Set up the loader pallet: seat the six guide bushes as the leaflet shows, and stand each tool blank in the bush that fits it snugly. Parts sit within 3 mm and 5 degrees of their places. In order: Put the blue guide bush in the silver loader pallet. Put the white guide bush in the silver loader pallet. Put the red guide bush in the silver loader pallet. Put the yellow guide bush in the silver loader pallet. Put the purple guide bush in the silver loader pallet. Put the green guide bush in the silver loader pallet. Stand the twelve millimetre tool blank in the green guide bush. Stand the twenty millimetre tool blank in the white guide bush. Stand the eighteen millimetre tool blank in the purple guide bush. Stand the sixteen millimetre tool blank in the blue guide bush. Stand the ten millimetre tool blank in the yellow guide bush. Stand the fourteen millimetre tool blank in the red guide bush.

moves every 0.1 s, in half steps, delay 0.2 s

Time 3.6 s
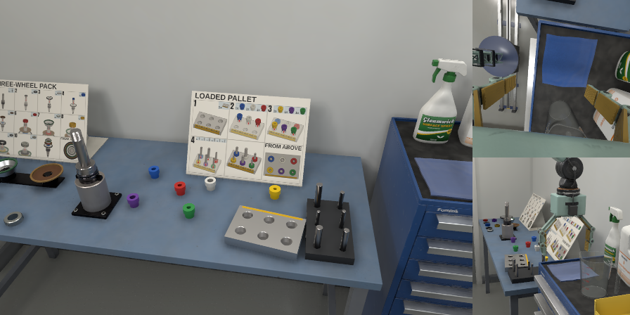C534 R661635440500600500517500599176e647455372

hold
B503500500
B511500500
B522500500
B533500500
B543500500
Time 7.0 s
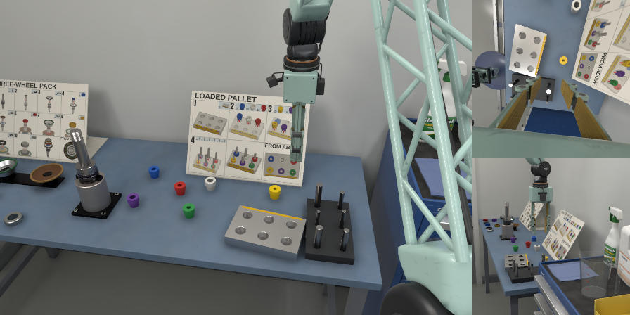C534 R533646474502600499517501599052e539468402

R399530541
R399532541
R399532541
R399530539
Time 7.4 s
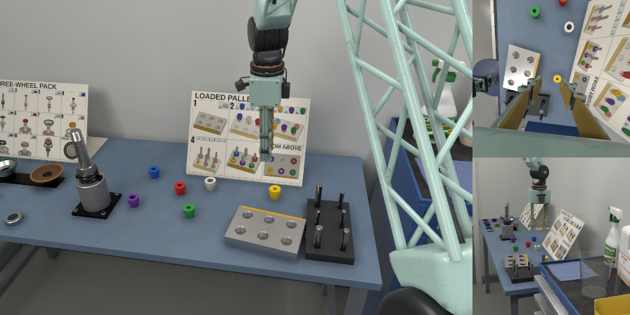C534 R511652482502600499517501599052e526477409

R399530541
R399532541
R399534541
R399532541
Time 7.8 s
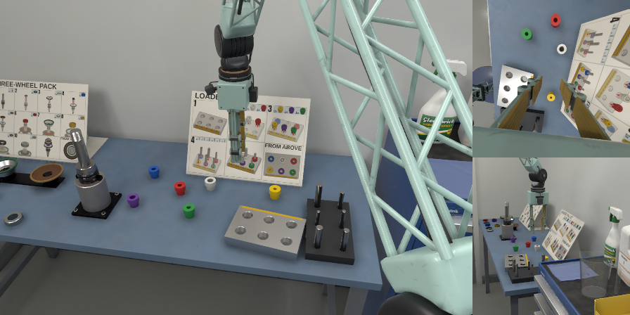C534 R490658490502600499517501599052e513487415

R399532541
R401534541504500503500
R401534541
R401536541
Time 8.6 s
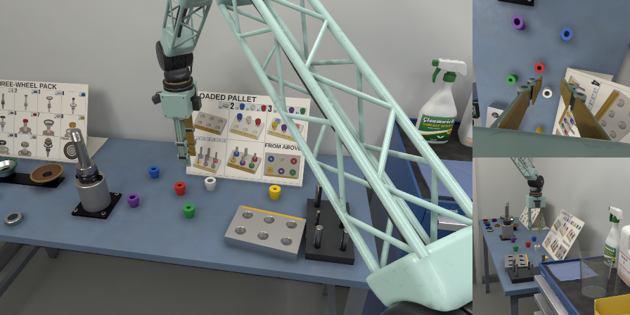C534 R448672506502600498517501598052e488515424

R403540539
R412540537
R425538533
R444534526
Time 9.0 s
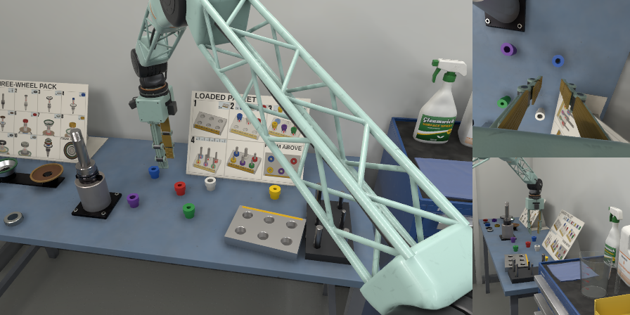C534 R428680514502600498517501598052e477535427

R462528517
R484516509
R495504505
hold
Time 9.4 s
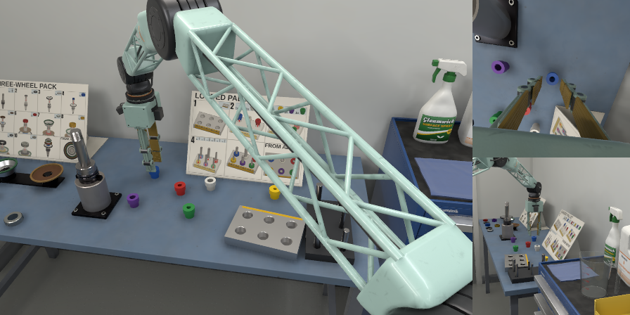C534 R420686517502600499517501598052e472546428

hold
R500514500
R498526502
R498530502
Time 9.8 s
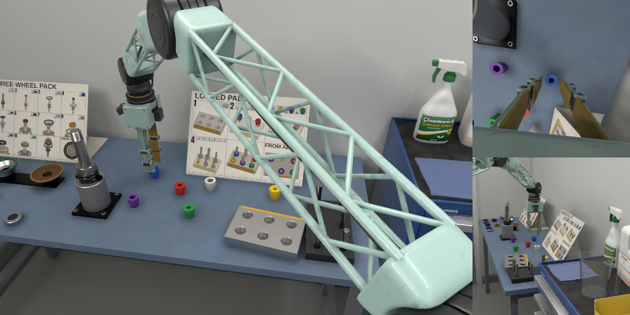C534 R420686517501600500517500599052e472545428

R498522502500500500477
R500510500
R500506500
hold
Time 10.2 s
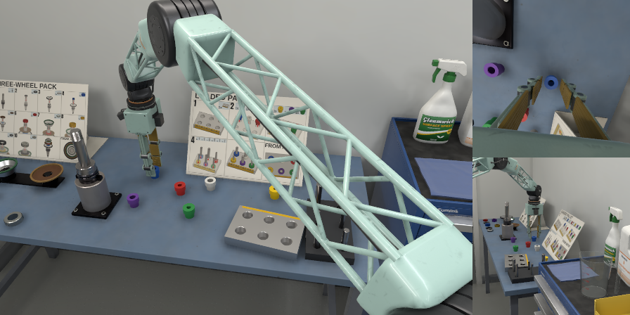C534 R419691518501600500517500599038e471549429

hold
hold
hold
R510480492
R522458482
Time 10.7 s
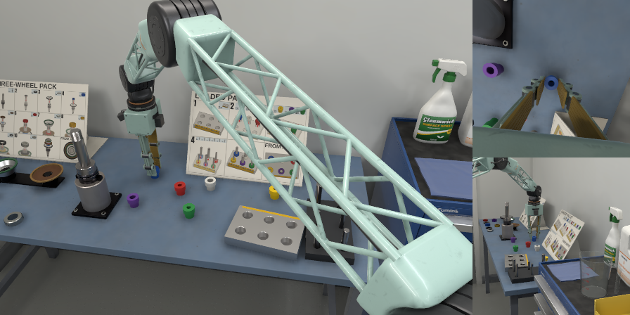C534 R419691518501600500517500599037e472549429

R545444464
R567450447
R581462436
R584466432
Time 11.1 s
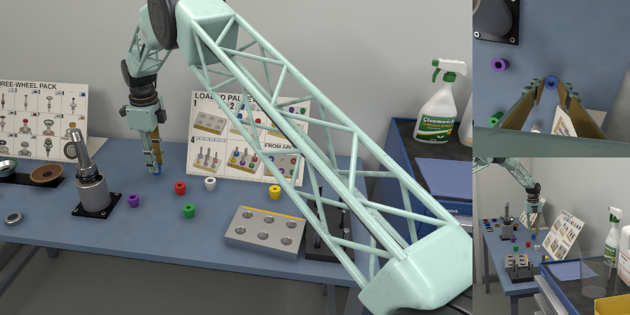C534 R428683511500600502517498599037e476530425

R584476430
R584482432
R586486432
R586488430
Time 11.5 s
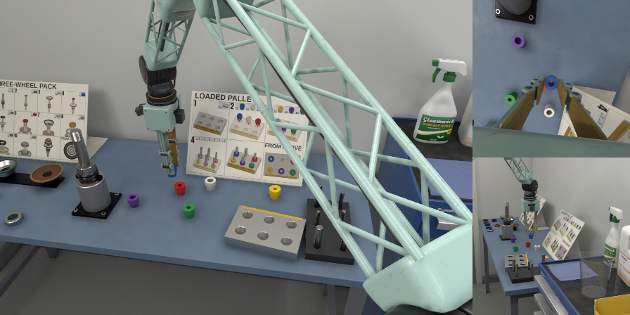C534 R443677498499600502517498598037e486510420

R586490430
R586492430
R586496430
R586496430
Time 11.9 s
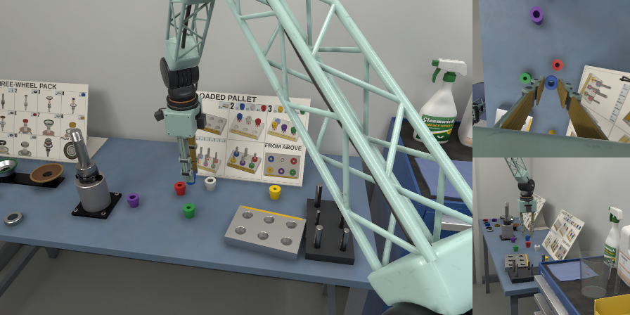C534 R464675482499600502517498599037e495497415

R586498430
R586498430
R586500430
R586502430
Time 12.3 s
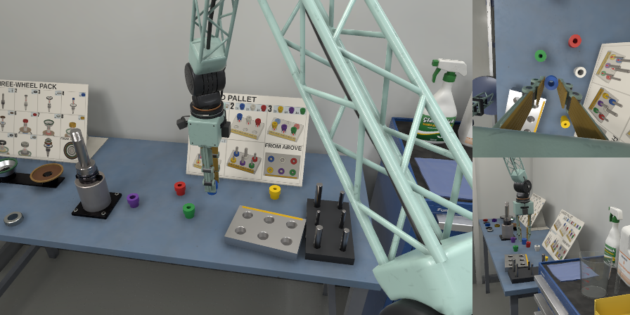C534 R479674469499600502517498599037e504487411

R586504432
R586504432
R586506430
R584508430
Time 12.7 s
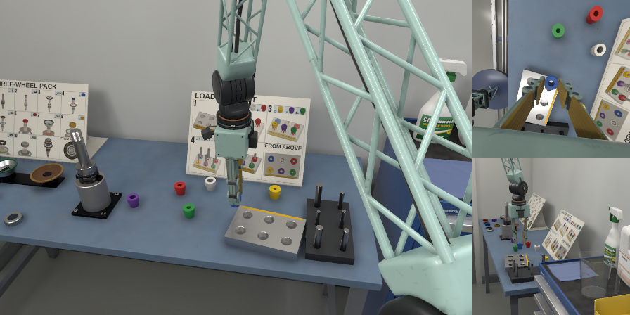C534 R498674455500600502517499599037e514481409

R584512430
R584514432
R576516439
R567520447
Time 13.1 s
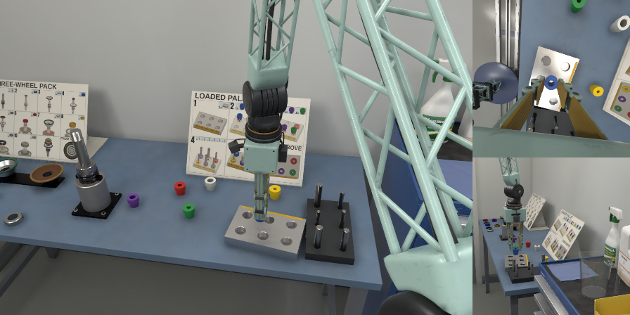C534 R516676440500600501517499599037e525478409

R548524462
R527522476
R510514490
R502504498
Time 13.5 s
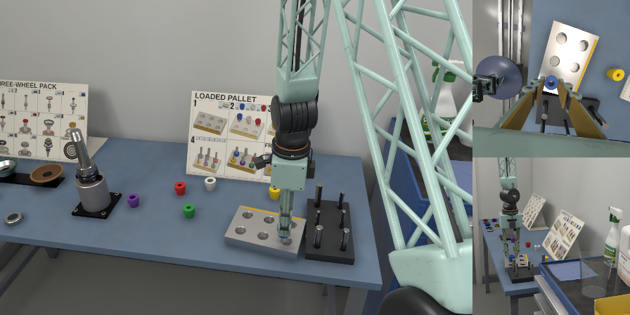C534 R529681430500600501517499598037e531480413

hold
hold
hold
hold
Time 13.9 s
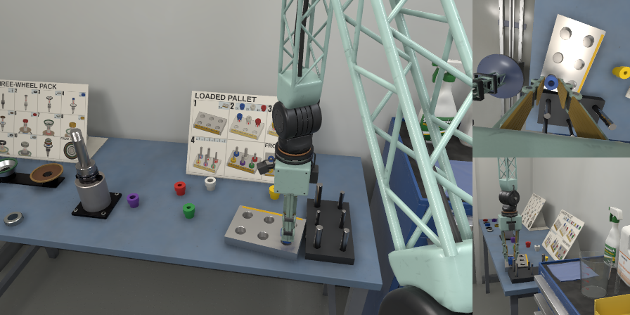C534 R529682429501600500517500599037e531480413

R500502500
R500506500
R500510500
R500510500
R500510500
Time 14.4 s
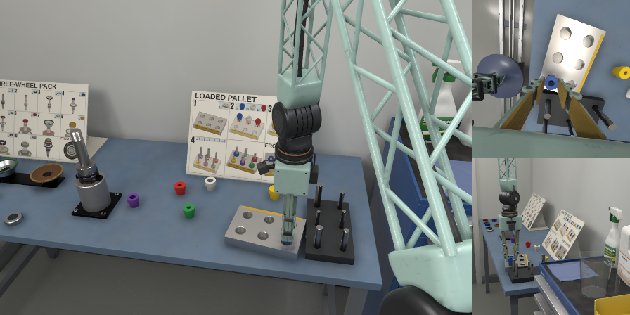C534 R529683429501600500517500599037e531481414

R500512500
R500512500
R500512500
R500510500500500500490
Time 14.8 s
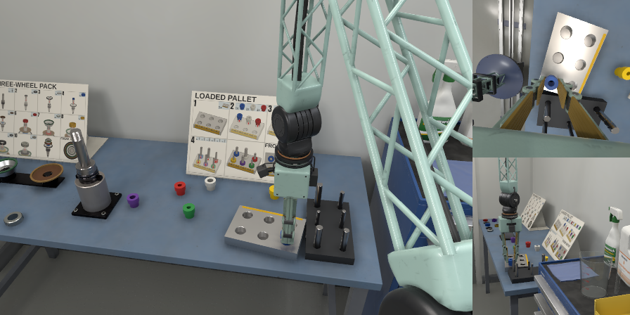C534 R529685429501600500517500599036e531484416

R502512502
R502512500
R500510502
hold
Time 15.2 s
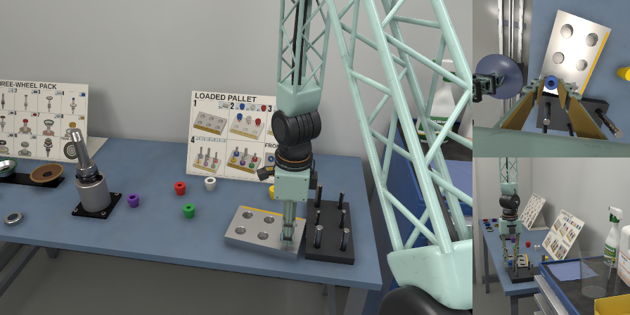C534 R529688429501600499517500599036e531486418

hold
hold
R500500500
hold
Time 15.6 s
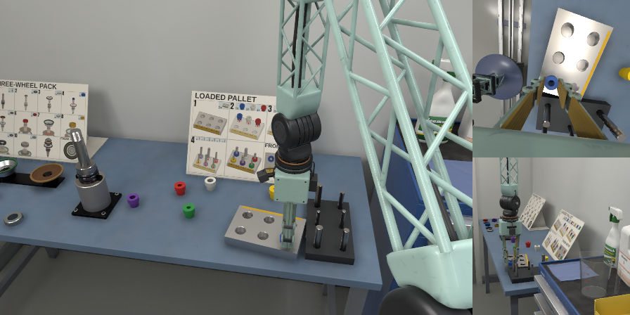C534 R529689430500600499517501599035e531487418

hold
R500498500500500500516
hold
R500496500
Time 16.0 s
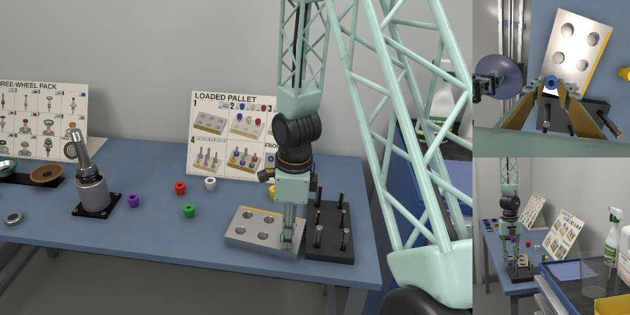C534 R529688429500600500517500599040e531486418

R500494500
R500478500
R500464500
R495456507500500500500
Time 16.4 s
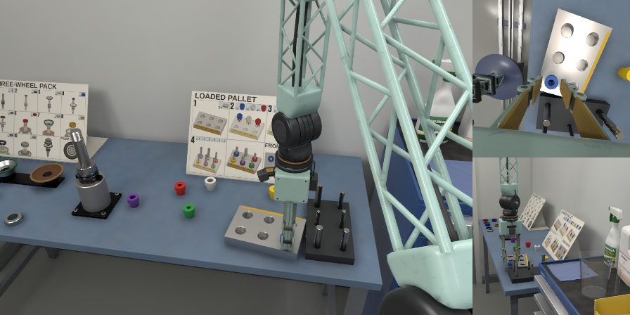C534 R529687430501600500517500599052e531485417

R479460525
R461466548
R443476567
R432488585
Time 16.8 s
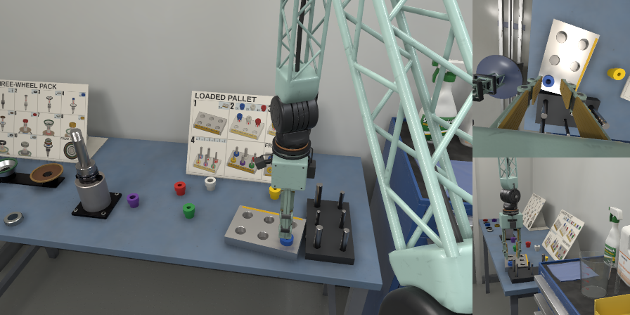C534 R523677436501600500517500598052e529478411

R429494591
R427498590
R427500588
R427502590
